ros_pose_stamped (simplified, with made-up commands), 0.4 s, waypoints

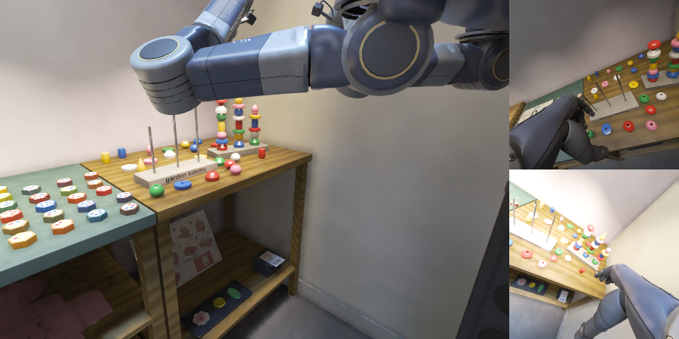R 485 -91 1173, 0 0 -100, 100 0 0, 96, tips 15 -12 123, 21 106 124, 4 106 125, -13 107 122, -28 104 102. L 553 223 1140, 7 -15 -99, -90 -43 0, 41, tips 15 -8 125, 15 -86 126, 6 -43 73, -10 -40 65, -21 -39 59. Base. Camera -136 574 1172, 77 -56 -32, -58 -81 1
right_pose: {position: {x: 0.4850, y: -0.0914, z: 1.1727}, orientation: {x: 0.707, y: 0.707, z: -0.002, w: 0.000}}
right_gripper: {position: 0.0960}
right_thumb: {thumb_x: 0.0149, thumb_y: -0.0120, thumb_z: 0.1231}
right_index: {index_x: 0.0211, index_y: 0.1056, index_z: 0.1242}
right_middle: {middle_x: 0.0039, middle_y: 0.1063, middle_z: 0.1253}
right_ring: {ring_x: -0.0126, ring_y: 0.1067, ring_z: 0.1216}
right_little: {little_x: -0.0282, little_y: 0.1043, little_z: 0.1022}
left_pose: {position: {x: 0.5532, y: 0.2226, z: 1.1397}, orientation: {x: 0.843, y: -0.533, z: 0.068, w: 0.043}}
left_gripper: {position: 0.0410}
left_thumb: {thumb_x: 0.0150, thumb_y: -0.0084, thumb_z: 0.1252}
left_index: {index_x: 0.0151, index_y: -0.0859, index_z: 0.1260}
left_middle: {middle_x: 0.0063, middle_y: -0.0427, middle_z: 0.0731}
left_ring: {ring_x: -0.0099, ring_y: -0.0403, ring_z: 0.0647}
left_little: {little_x: -0.0215, little_y: -0.0390, little_z: 0.0587}
base: {forward: 0.0000, left: 0.0000, turn_left: 0.000}

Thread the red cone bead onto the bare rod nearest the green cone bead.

right_pose: {position: {x: 0.4850, y: -0.0914, z: 1.1727}, orientation: {x: 0.707, y: 0.707, z: -0.001, w: 0.000}}
left_pose: {position: {x: 0.5883, y: 0.1794, z: 1.0721}, orientation: {x: 0.923, y: -0.354, z: 0.143, w: 0.053}}
left_gripper: {position: 0.0567}
left_thumb: {thumb_x: 0.0153, thumb_y: 0.0021, thumb_z: 0.1249}
left_index: {index_x: 0.0153, index_y: -0.0955, index_z: 0.1257}
left_middle: {middle_x: 0.0063, middle_y: -0.0431, middle_z: 0.0745}
left_ring: {ring_x: -0.0099, ring_y: -0.0403, ring_z: 0.0656}
left_little: {little_x: -0.0213, little_y: -0.0389, little_z: 0.0596}
